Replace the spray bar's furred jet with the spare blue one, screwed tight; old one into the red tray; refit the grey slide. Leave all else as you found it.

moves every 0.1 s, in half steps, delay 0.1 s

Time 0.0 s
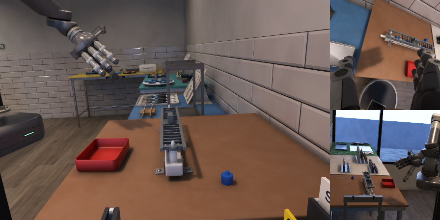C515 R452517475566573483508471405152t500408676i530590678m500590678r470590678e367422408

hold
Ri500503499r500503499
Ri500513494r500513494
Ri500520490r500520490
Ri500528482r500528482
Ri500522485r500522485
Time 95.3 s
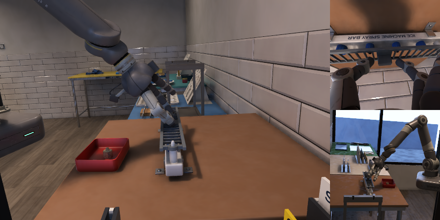C515 R504546416559580510501488599055t500460676i530625657m500538678r470625657e393431374

Re510522450
Re511524448
R500490500t500492500m500508500e503520455
R496474500t500484500m500516500
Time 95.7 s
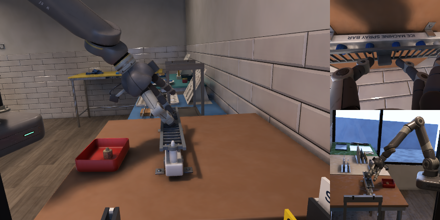C515 R504545416559580510501488599056t500460676i530625657m500538678r470625657e394435366

R487452499t500481500m500519500
R478432498
R462428496m500507500e440506460
R441436494e436522436
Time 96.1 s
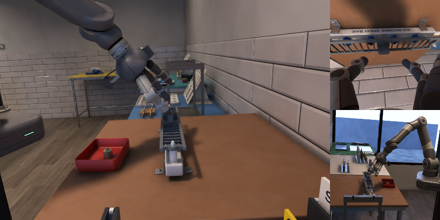C515 R499532416559580510501488599093t500442676i530625657m500557678r470625657e384435359

R425444492e431530429
R416450492e423530441
R417456493
R429464495
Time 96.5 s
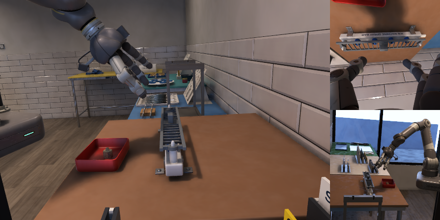C515 R481520414559580510501488599094t500440676i530625657m500558678r470625657e367441346

R444474495
R462484496
R476490499
hold
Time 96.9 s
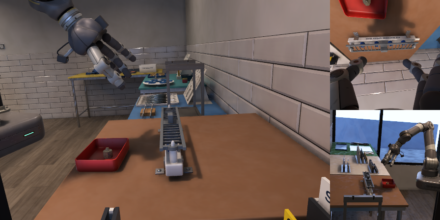C515 R472515413559580510501488599094t500440676i530625657m500558678r470625657e359445341

hold
hold
hold
hold
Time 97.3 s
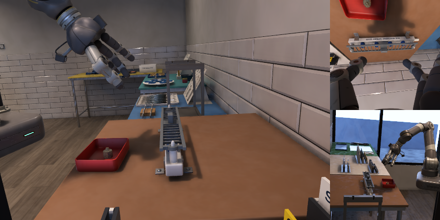C515 R472515413559580510501487599094t500440676i530625657m500558678r470625657e359445341

hold
hold
hold
hold
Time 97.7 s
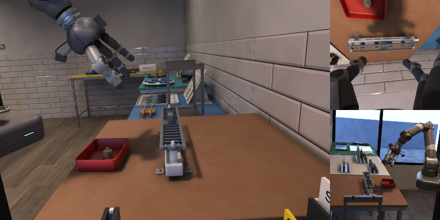C515 R472515413559580510501487599094t500440676i530625657m500558678r470625657e359445341

hold
hold
hold
hold
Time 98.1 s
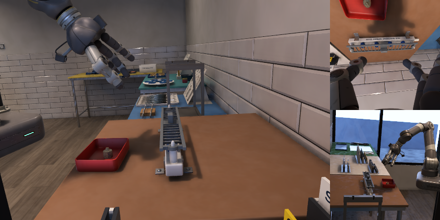C515 R472515413559580510501487599094t500440676i530625657m500558678r470625657e359445341

done
